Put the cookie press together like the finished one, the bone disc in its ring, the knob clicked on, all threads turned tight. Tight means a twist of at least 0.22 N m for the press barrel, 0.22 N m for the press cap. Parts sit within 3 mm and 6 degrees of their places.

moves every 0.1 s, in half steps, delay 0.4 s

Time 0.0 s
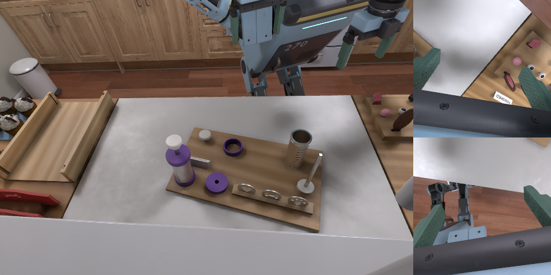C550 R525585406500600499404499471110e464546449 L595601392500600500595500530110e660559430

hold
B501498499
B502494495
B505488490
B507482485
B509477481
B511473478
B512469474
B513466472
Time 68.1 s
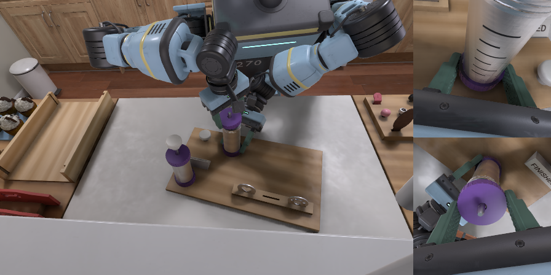C550 R504618363509599511417513446061e430573389 L505651362450550429418500558058e586572381

R503504505
R505502506
R503502505494500505500
R503506503489500509500
R501508502486500510500
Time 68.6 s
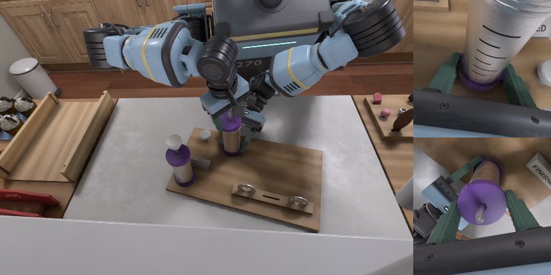C550 R504621363508599511417513446061e430574389 L505651362450550429418500558058e586572381

R500508500487500509500
hold
R498506499499500502500
R498506499
hold
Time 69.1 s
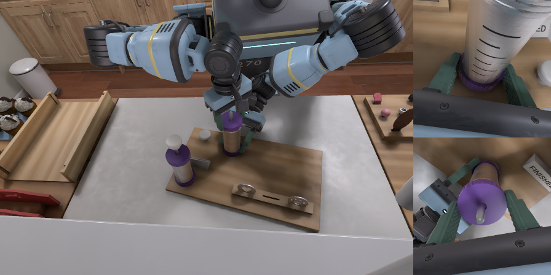C550 R505622364503600502416504446061e431572389 L505651362450550429418499557058e586572381

hold
R498506499504544501500e503490503
R500506500504586501500
R498506499504602501500
R500502500502602501500
R500500500502602501500e502496501
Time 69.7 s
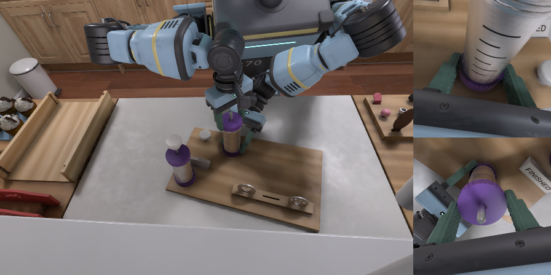C550 R505622363501600499416500446061e431571390 L505651362450550429418499558058e586572381

R500500500501604502500
R500500500503604503500e501502498
R499500502503602503500
R499500502503602503500
R498500501503604503500e502500499
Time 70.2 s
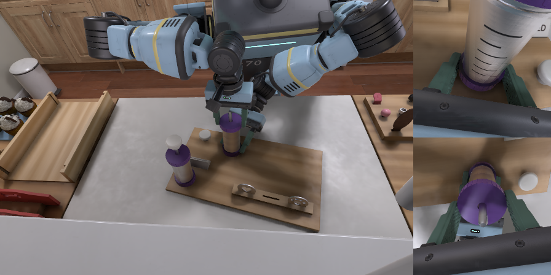C550 R505623363500600499405500532061e432568391 L505651362450550429418500558058e586572381

R498500501505604504500
R499500502505602504500
R499500502505602504500e503500497
R499500502505602504500
R499502502506604502500e501504496
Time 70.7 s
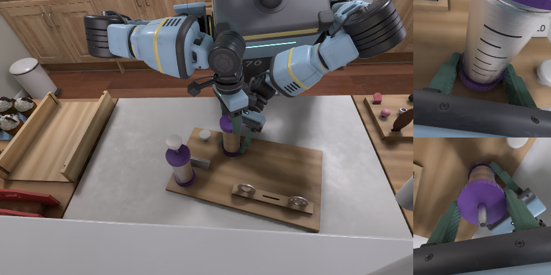C550 R505623363500600499473501596061e432568391 L505651362450550430418499558058e586572381

R499500502506604502500
R499500502506602502500
R499500502506602502500e499506498
R502500501504604501500
R500500500504604501500e498502499
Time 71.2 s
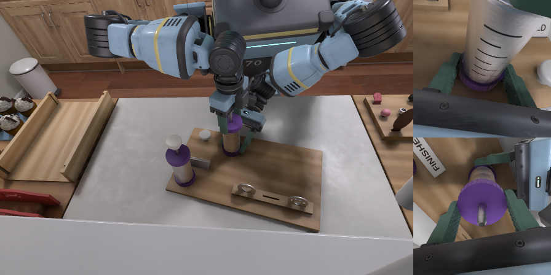C550 R505623363499600499564501577061e432567391 L505651362450551430418500558058e586572381

R500500500504602501500e496506499
R500500500504604501500
R499500502504604501500
R499500502504602501500e498504499
R499500502504602501500
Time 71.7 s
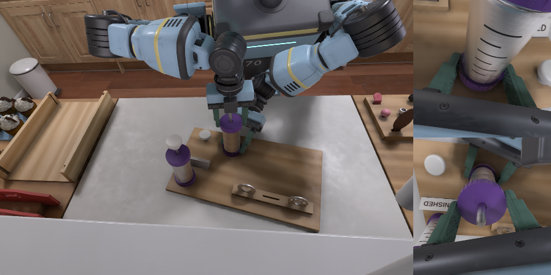C550 R505623363499600500600501491061e432567391 L505651362450551430418500558058e586572381

R500502500504596501513
R500500500503560503500
R500500500501522502500
hold
R500500500501492498500
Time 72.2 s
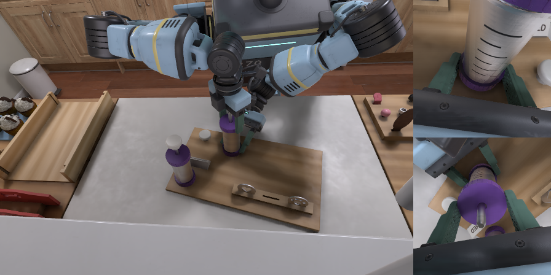C550 R505623363501600500549499413061e432567391 L505651362450551430418500558058e586572381

R500500500501456498500
R500500500498420499500
R500502500498402499500
R499500502498400499500e498516493
R500500500499400498500
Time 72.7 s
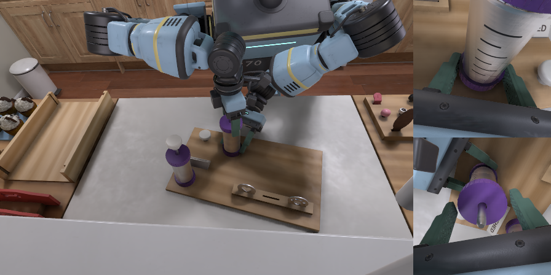C550 R505623363501600500525500403074e432566391 L505651362450550429418500557058e586572381

R500500500499398498500
R498500499498398499500e498516493
R498500499496400499500
R500500500497400497500
R500502500499398498500e500516494
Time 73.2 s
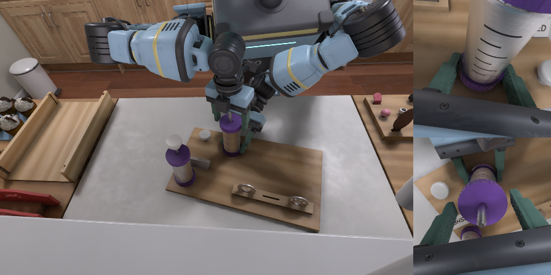C550 R505623364500600501590500456074e432571389 L505651362450550429418500558058e586572381

R500502500498398499500
R500500500498400499500
R499500502498398499500
R500500500499398498500e497514497
R500500500499398498500
